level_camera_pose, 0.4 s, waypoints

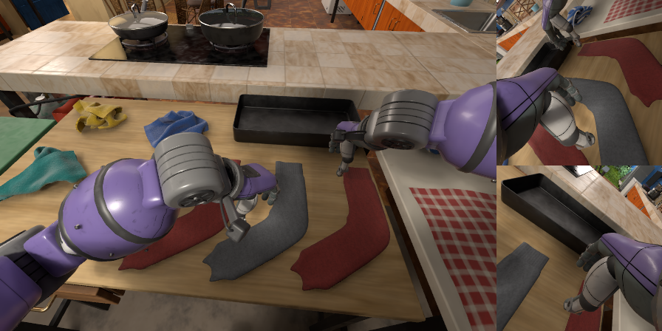R 218 389 362, 0 100 0, 8 0 100, 60, tips 15 10 124, 21 84 125, 4 84 125, -12 85 122. L 16 390 224, 0 100 0, -72 -1 -70, 60, tips 15 -10 124, 21 -85 126, 4 -84 125, -12 -85 122. Base. Head 0 49. Camera 1303, 0 75 66, 100 0 0
R554597340500600500508500600060t500500500i500500500m500500500r500500500 L504597306500600500428499430060t500500500i500500500m500500500r500500500 B500500500 E500500

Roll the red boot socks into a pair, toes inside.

R574611345500600500508500600060 L537612288500600500413500451060
